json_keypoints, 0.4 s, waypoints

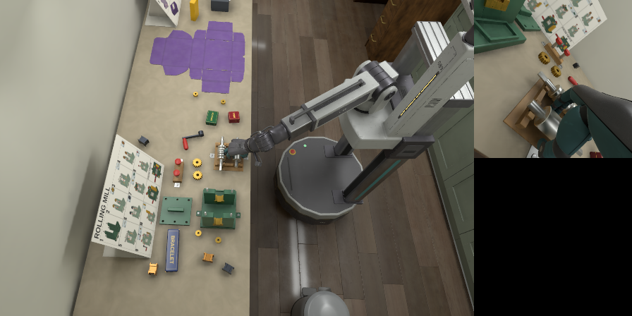R 651 214 27, -3 -22 -97, 100 -9 -1, 52, tips 15 11 122, 23 78 123, 8 78 123, -8 28 70, -17 31 61. Base. Camera 753 933 1370, -7 -47 -88, -100 3 6
{"arm": {"points": [654.5, 240.2, 143.6, 615.4, 216.7, 26.9, 686.7, 210.4, 26.3], "thumb": [15.1, 11.3, 121.7], "index": [23.0, 77.7, 123.0], "middle": [7.6, 78.1, 122.9], "ring": [-8.2, 28.4, 70.4], "little": [-17.4, 30.6, 61.2]}, "base": [0.0, 0.0, 0.000]}

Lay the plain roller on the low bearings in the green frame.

{"arm": {"points": [650.3, 228.4, 146.6, 612.0, 210.6, 28.4, 685.5, 206.3, 28.2], "thumb": [15.0, 13.6, 121.7], "index": [23.2, 81.8, 123.0], "middle": [7.3, 82.1, 122.9], "ring": [-8.4, 30.2, 76.0], "little": [-17.4, 31.6, 69.2]}, "base": [0.0, 0.1, 0.000]}
